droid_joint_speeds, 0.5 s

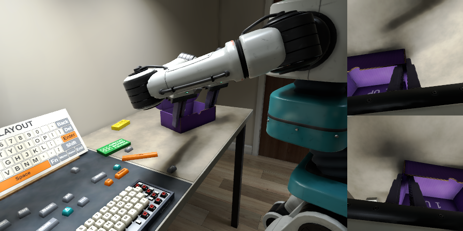R joints 81 30 -90 106 -114 85 -100, 487 -95 46, 28 -1 -96, 5 100 1, 18. L joints 69 32 -76 105 -120 91 -114, 493 111 39, 26 -1 -97, 6 100 1, 9. Torso joints 328. Base. Camera -109 683 367, 69 -64 -33, -69 -72 -4

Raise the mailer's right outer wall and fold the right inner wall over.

[-0.01, 0.05, 0.02, 0.03, 0.01, -0.04, -0.01, 0.94, 0.00, -0.01, 0.00, -0.01, 0.00, 0.00, 0.00, 0.95, 0.000, 0.000, 0.000, 0.000]
